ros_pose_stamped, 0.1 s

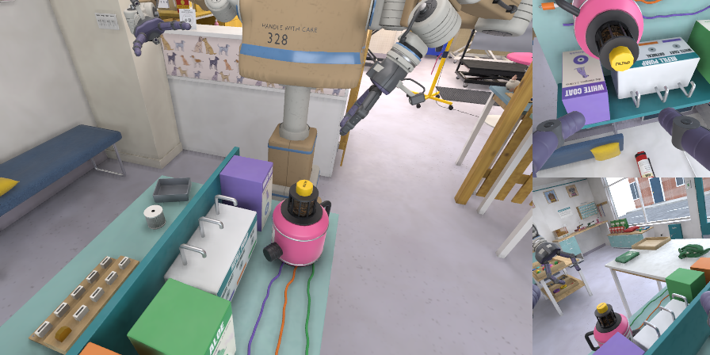R 343 -317 519, 64 77 -7, 71 -62 -35, 126, tips 0 -74 146, 0 74 147. L 451 183 397, 19 -49 -85, 98 1 22, 59, tips 0 38 146, 0 -38 147. Camera 1029 160 657, -77 -21 -60, -27 96 2
right_pose: {position: {x: 0.3432, y: -0.3173, z: 0.5189}, orientation: {x: -0.706, y: -0.190, z: -0.556, w: 0.395}}
right_gripper: {position: 0.1261}
right_thumb: {thumb_x: 0.0000, thumb_y: -0.0744, thumb_z: 0.1461}
right_index: {index_x: 0.0000, index_y: 0.0736, index_z: 0.1467}
left_pose: {position: {x: 0.4515, y: 0.1827, z: 0.3974}, orientation: {x: 0.694, y: 0.665, z: -0.105, w: 0.255}}
left_gripper: {position: 0.0594}
left_thumb: {thumb_x: 0.0000, thumb_y: 0.0385, thumb_z: 0.1462}
left_index: {index_x: 0.0000, index_y: -0.0375, index_z: 0.1469}

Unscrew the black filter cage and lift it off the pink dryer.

right_pose: {position: {x: 0.3432, y: -0.3174, z: 0.5190}, orientation: {x: -0.706, y: -0.190, z: -0.556, w: 0.394}}
left_pose: {position: {x: 0.4579, y: 0.1690, z: 0.3853}, orientation: {x: 0.825, y: 0.517, z: -0.042, w: 0.224}}
left_gripper: {position: 0.0593}
left_thumb: {thumb_x: 0.0000, thumb_y: 0.0387, thumb_z: 0.1460}
left_index: {index_x: 0.0000, index_y: -0.0379, index_z: 0.1469}
